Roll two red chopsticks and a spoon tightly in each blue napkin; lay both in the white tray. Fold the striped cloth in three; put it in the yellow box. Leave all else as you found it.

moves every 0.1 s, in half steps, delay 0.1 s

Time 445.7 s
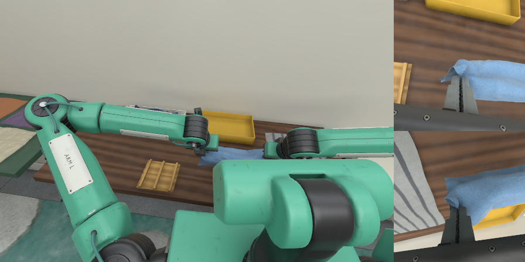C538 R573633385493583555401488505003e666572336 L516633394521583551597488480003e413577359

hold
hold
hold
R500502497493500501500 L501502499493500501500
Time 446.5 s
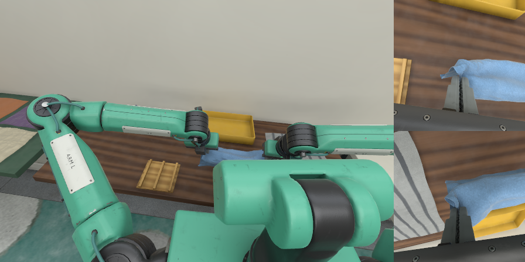C538 R573634385492588547401488506003e666573337 L516635394520588543597488481003e413577360

R499512499476500504500 L501510499475500503500
R500512500475500503500e494508511 L500512500475500503500e514506511
R500512500475500503500 L500514500475500503500
R500514500473500504500 L500514500473500504500
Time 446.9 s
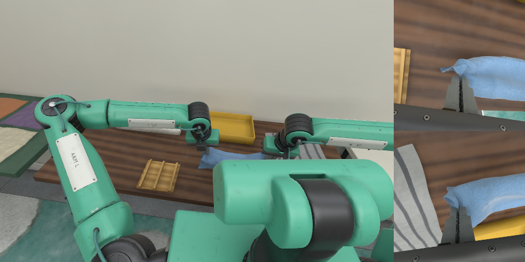C538 R573637385490595529401486509003e666575339 L516637394518595525598486483003e416579362

R503516503472500503500 L501516504472500506500
R503518508469500503500 L501518510469500506500
R501518513466500503500 L503518514466500506500
R501520518466500503500 L501518518467500507500
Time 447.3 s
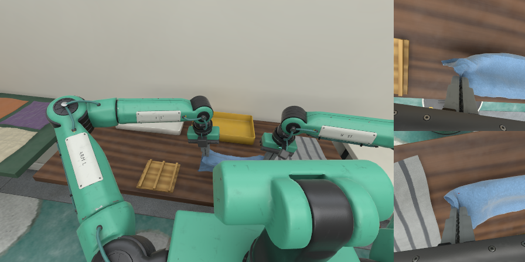C538 R573641386487599508402486512003e664579343 L516641396514599503598486486003e420582367

R503520520470500501500 L503520520473500507500
R504520521480500500500e479516527 L504520521480500506500e531514523
R503518523487500499500e480510523 L503518523487500504500e527510518
R503516523490500499500e482514521 L503516523492500503500
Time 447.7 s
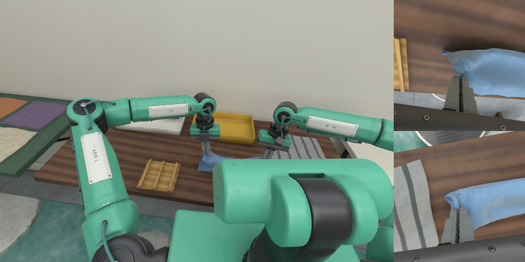C538 R574646391486598485402488515003e660584350 L517646401510598482599488489003e427586372

R503516525493500499500e483516520 L503518525494500503500
R504516527494500500500e483516520 L504516527494500503500
R504516527496500499500e486514517 L504514527
R504514527e484510516 L504514527499500501500
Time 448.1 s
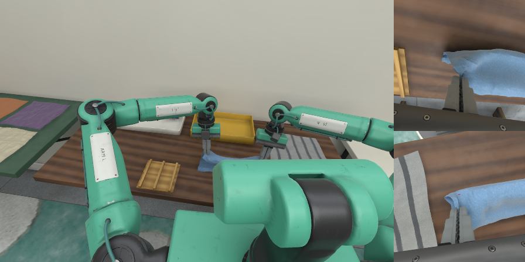C538 R574650397486597479402489515003e656587354 L517650407507597476599490489003e432589376

R503512525 L503512525
R503510523 L503510523
R504510521 L503510523501500499500
R504510521503500500500 L503510523504500499500
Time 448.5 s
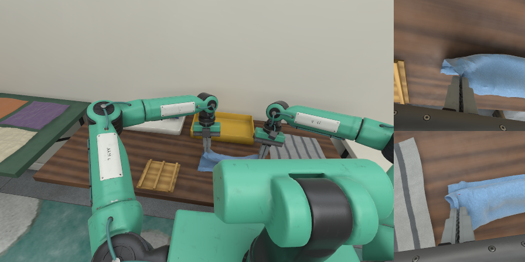C538 R575653404487597478402490516003e654589356 L518654413507597475599490489003e436591378

R503510523 L504508521
R503506520504500499500 L503506520503500500500
R501504516506500500500 L503506517504500499500
R500502508 L501502510
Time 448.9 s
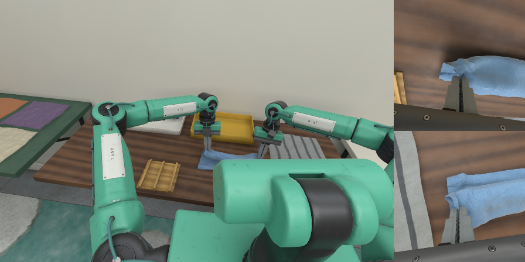C538 R576656409487597480402490515003e652591358 L519656418507597477599490489003e438593379

hold
L500498497501500501500
hold
hold
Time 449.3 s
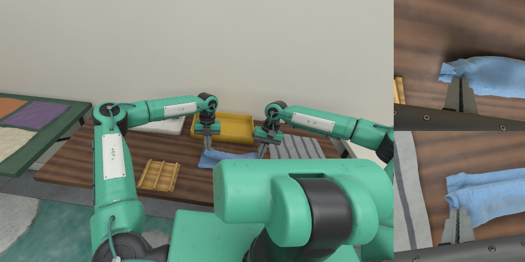C538 R576656410487597481402489515003e652591358 L519657419508597478599490489003e438593379

hold
hold
R501504507497500500500 L500504506497500500500
R503510514494500500500 L501510513494500500500
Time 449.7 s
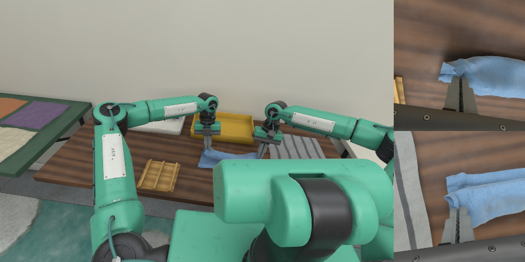C538 R576656410487597481402489515003e652591358 L519657419507597479599490489003e438593380

R503516517 L503516520
R503518520497500500500 L503518520497500500500
R503520520 L503520517499500501500
R501524518500500497500 L503522520500500503500e527510510
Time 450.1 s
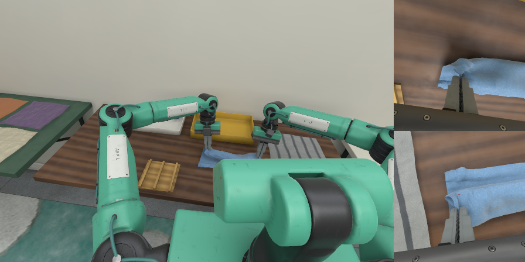C538 R577660414486597478402490516003e650594361 L520660423507597475599490489003e442596381

R503524520 L501524521
R504524521500498497500e480512514 L503524520503500503500
R503522520503498497500e479510516 L504522521506500503500
R503520523507500496500e482508513 L504520524506500503500
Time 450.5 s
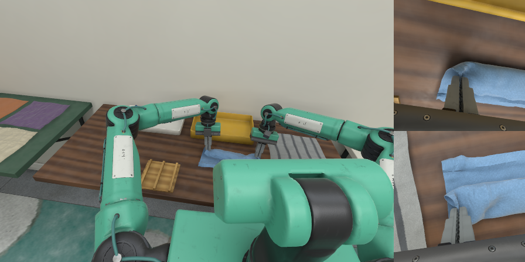C538 R578666419488597477401491515003e646597363 L520666428505597475599492489003e446599383

R504514524510500496500 L504516524507500501500
R503510525508500497500 L503510525510500499500
R501506524510500499500 L501506524513500499500
R503502520510500499500 L503502520510500499500
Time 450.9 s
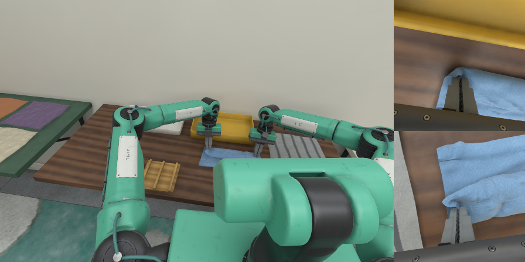C538 R578669425491598482401493514003e644598365 L521670434505598480599493489003e449600384

R503500511507500499500 L503500511506500500500
L501498501503500500500
L500498497
hold
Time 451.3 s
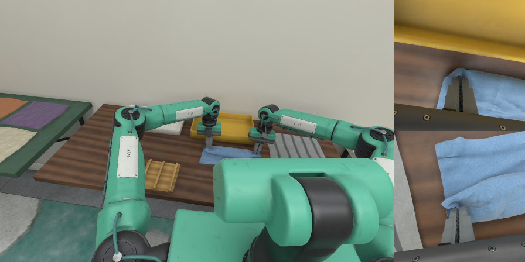C538 R579670428492599487401493514003e643598365 L522670437505599485599493488003e450600384

hold
hold
hold
hold
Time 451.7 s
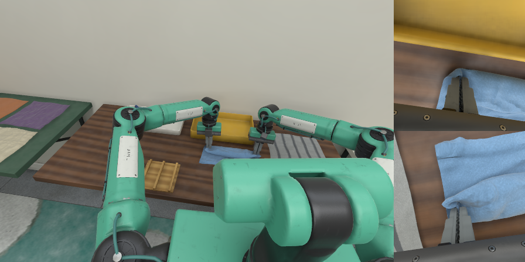C538 R579670428492599487401493514003e643598365 L522670437505599485599493488003e450600384

hold
hold
hold
hold
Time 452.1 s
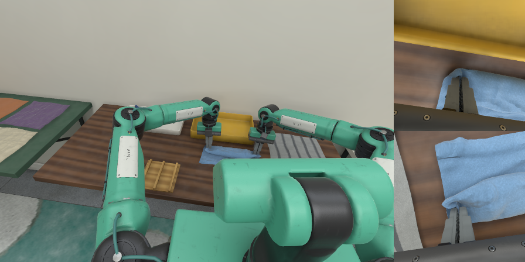C538 R579670428492599487401493514003e643598365 L522670437505599485599493488003e450600384

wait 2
R503498497500500500513 L494498500500500500513
R508498497500500500528 L489498500500500500527
R511496497 L487498499
R510492496 L490492499
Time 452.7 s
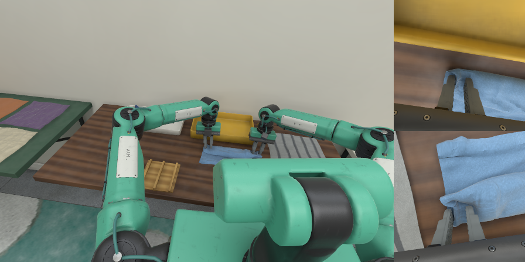C538 R580670428491599487401493514031e644598365 L521670437505599485599493488026e449600384

R506480497 L493480499
R503466497 L496466499
R500454497 L499454499
R499450496500502500491 L500450497500498500492
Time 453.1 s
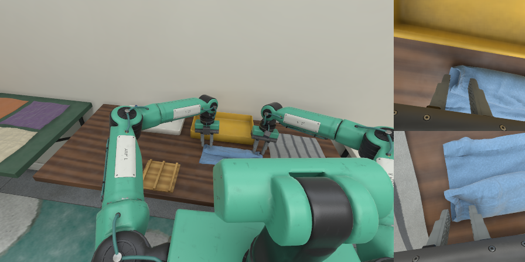C538 R581666428491599487401493514031e645596364 L519667437505599485599493488030e448599384

R497462492499516501500e499480496 L501462490499486499500
R494476486497530503500 L501478484497472497500
R492486483497536503500 L503486480496464499500e489490494
R490490482497536503500 L506490477496464499500e489490494
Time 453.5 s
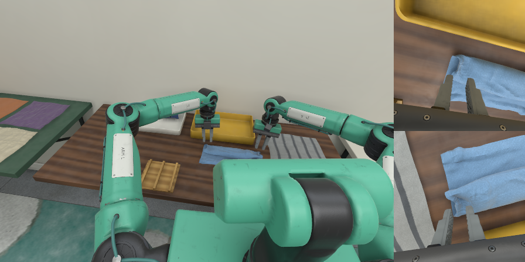C538 R581658426489599487404492526022e646592362 L519659436508599485600492499022e446595382

R489494480497536503500 L506492477497464497500e486494494
R489496480499536504500 L506494477496464496500
R489496480499536504500 L506496477494466497500
R487496482496536504500 L506498477496466499500
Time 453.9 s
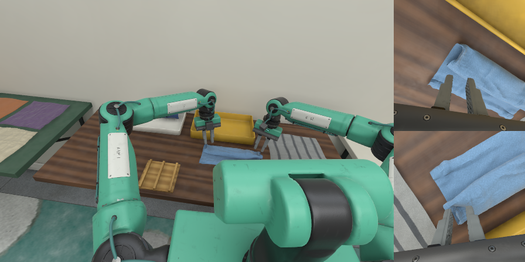C538 R578657422483598490415491552022e650590359 L521657431514598485596491527022e442593381

R484498482496536504500 L509500477496464499500
R486500480497536503500 L509500477497464497500
R487502482497536503500e507490493 L507500479497466497500
R486502483497536503500 L507502479496466499500
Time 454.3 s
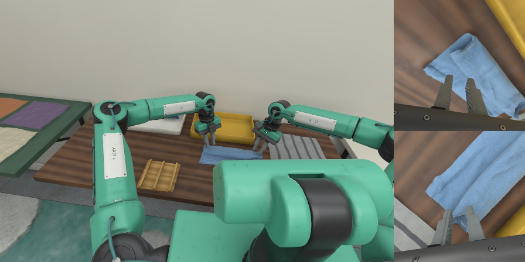C538 R575657418478597492433490573022e653589357 L523658427519597487585490552022e438592379

R484502484497536503500 L509504480494464497500
R486506486497536503500 L510506482496464496500
R486506489497536503500 L510506482497466497500
R484508487499536504500 L511506483496466499500e499490496
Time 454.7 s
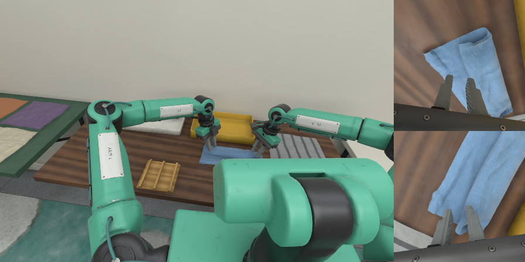C538 R572658415474596497456491590022e654587355 L525659423525596490567491574022e435591378

R484508487499536504500 L513508484496464499500
R486510489497536503500e493490501 L513510484497464497500
R484510493497534503500 L511512489497466497500
R484512496497536503500 L511514492496466499500
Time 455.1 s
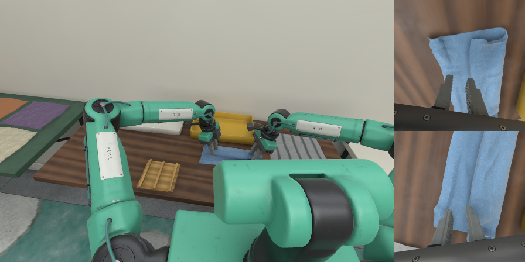C538 R569660413471596503483492598022e655585354 L528661420528596494544492589022e434588376

R486514497496536504500 L513514493496464499500
R487514499499534504500 L513514496497466497500
R493508499500520503500 L508508497499480499500
R497500497500506500500 L501500499
